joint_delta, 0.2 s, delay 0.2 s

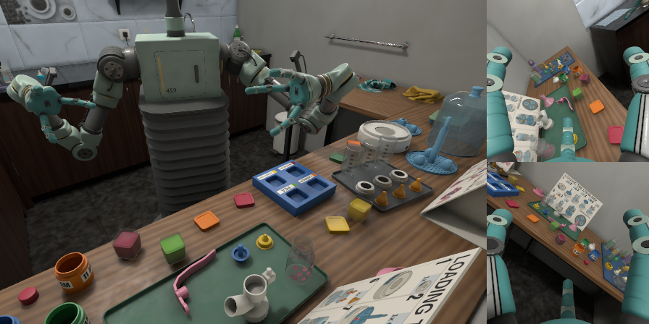R joints -9 26 80 142 -96 108 -147, 260 -350 245, 80 60 -7, 60 -80 6, 142, tips 0 -82 147, 71 41 147, -71 41 147. L joints 43 40 -7 105 -88 86 -152, 489 163 311, 18 -98 -7, -98 -18 -2, 142, tips 0 82 147, 71 -41 147, -71 -41 147. Torso joints 316. Base. Camera 1092 -75 528, -82 25 -52, 29 96 1

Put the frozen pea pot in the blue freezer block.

R501501497501498499501500 L500500500498500501498500 B492499466
